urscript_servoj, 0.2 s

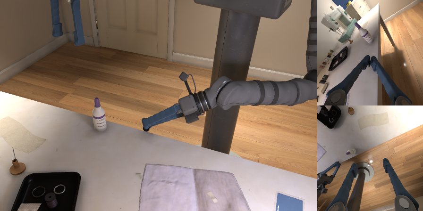R joints 85 56 -76 99 126 -120 87, 552 -329 267, 9 0 -100, -7 -100 0, 84. L joints 13 19 -42 101 -154 39 -75, 529 -62 40, 56 -72 -42, -70 -14 -70, 2. Camera 1079 330 607, -68 -43 -59, -55 84 1
servoj([1.4864, 0.9770, -1.3196, 1.7310, 2.2062, -2.0930, 1.5170]) # right
rq_move(82) # right
servoj([0.2225, 0.3240, -0.7308, 1.7684, -2.6792, 0.6809, -1.3138]) # left
rq_move(251) # left

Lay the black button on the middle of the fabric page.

servoj([1.3183, 1.0555, -1.2497, 1.9818, 1.8931, -1.8476, 1.4775]) # right
rq_move(143) # right
servoj([0.2860, 0.3529, -0.6859, 1.7900, -2.7575, 0.8449, -1.2546]) # left
rq_move(255) # left
